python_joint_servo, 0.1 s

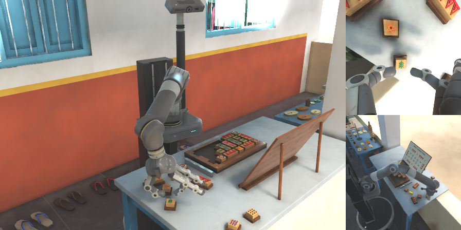R joints 19 49 -31 64 10 92 -131, 656 -348 937, 13 19 -97, 59 77 23, 33, tips 0 -29 157, 30 124 157, 0 27 160, -30 125 157. Torso joints 668. Base. Camera 1534 -842 1652, -80 47 -36, 51 86 -2
arm.servo_j([0.340, 0.847, -0.535, 1.115, 0.171, 1.599, -2.289])
arm.gripper.move(0.033)
arm.move_thumb(0.000, -0.029, 0.157)
arm.move_index(0.030, 0.124, 0.157)
arm.move_middle(0.000, 0.027, 0.160)
arm.move_ring(-0.030, 0.125, 0.157)
torso.move(0.668)
base.move(0.000, 0.000, 0.000)

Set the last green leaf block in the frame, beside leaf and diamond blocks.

arm.servo_j([0.337, 0.845, -0.535, 1.125, 0.181, 1.578, -2.281])
arm.move_index(0.030, 0.124, 0.158)
arm.move_ring(-0.030, 0.125, 0.156)
